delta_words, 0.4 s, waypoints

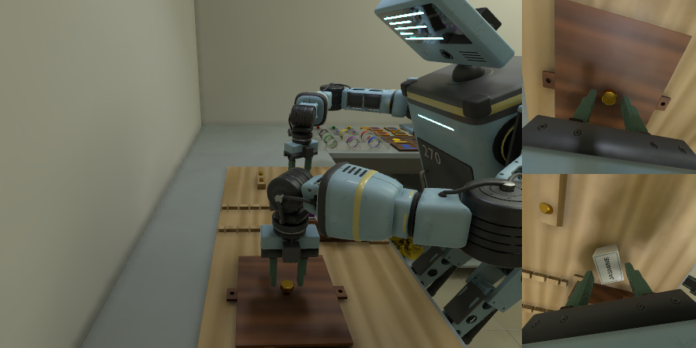R 141 426 1006, 0 100 -1, 85 0 53, 56. L 61 457 520, 1 100 0, 100 -1 4, 45. Base. Camera 511, 1 39 92, 100 -2 0

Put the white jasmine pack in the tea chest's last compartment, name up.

R down 16 tipaway 0 close 4 B501500500
